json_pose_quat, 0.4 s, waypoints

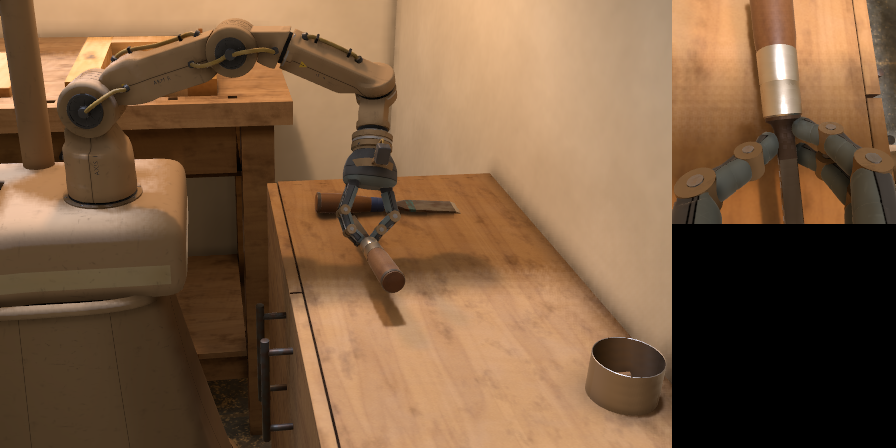R 444 -203 54, -14 -59 -80, -99 1 16, 6, tips 0 -9 120, 10 12 122, -10 11 122. Camera 230 -1234 570, 15 89 -43, 99 -15 2
{"arm": {"position": [0.444, -0.203, 0.054], "rotation": [0.273, 0.684, -0.657, 0.162], "gripper": 0.006, "thumb": [0.000, -0.009, 0.120], "index": [0.010, 0.012, 0.122], "middle": [-0.010, 0.011, 0.122]}}

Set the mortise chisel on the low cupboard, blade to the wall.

{"arm": {"position": [0.443, -0.195, 0.022], "rotation": [0.273, 0.674, -0.669, 0.154], "gripper": 0.000, "thumb": [0.000, 0.014, 0.105], "index": [0.010, -0.011, 0.110], "middle": [-0.010, -0.009, 0.112]}}
